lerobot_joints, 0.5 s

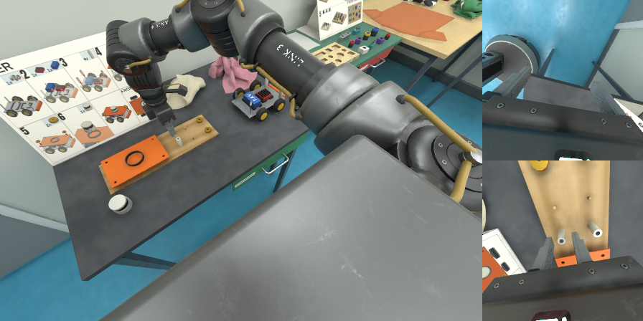R joints 100 3 -118 66 -69 21 62, 618 -98 831, 0 0 -100, -100 -2 0, 34. L joints 135 52 -132 116 -75 21 -118, 450 400 962, 0 0 -100, 100 9 0, 110. Torso joints 643. Base. Head -36 58. Camera 107 -41 1324, 43 -31 -84, -58 -81 0
{"right_j1.pos": 100.2, "right_j2.pos": 3.0, "right_j3.pos": -118.3, "right_j4.pos": 65.5, "right_j5.pos": -68.7, "right_j6.pos": 20.6, "right_j7.pos": 62.5, "right_grip.pos": 31, "left_j1.pos": 134.8, "left_j2.pos": 52.1, "left_j3.pos": -132.3, "left_j4.pos": 116.2, "left_j5.pos": -74.5, "left_j6.pos": 21.2, "left_j7.pos": -118.0, "left_grip.pos": 100, "t1.pos": 642.5, "forward.pos": 0.0, "left.pos": 0.0, "turn_left.pos": 0.0, "pan.pos": -35.8, "tilt.pos": 57.6}

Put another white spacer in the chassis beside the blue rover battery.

{"right_j1.pos": 99.6, "right_j2.pos": 3.0, "right_j3.pos": -118.3, "right_j4.pos": 65.4, "right_j5.pos": -68.3, "right_j6.pos": 20.1, "right_j7.pos": 62.5, "right_grip.pos": 0, "left_j1.pos": 134.8, "left_j2.pos": 52.1, "left_j3.pos": -132.3, "left_j4.pos": 116.2, "left_j5.pos": -74.5, "left_j6.pos": 21.2, "left_j7.pos": -118.0, "left_grip.pos": 100, "t1.pos": 642.5, "forward.pos": 0.0, "left.pos": 0.0, "turn_left.pos": 0.0, "pan.pos": -35.8, "tilt.pos": 57.6}
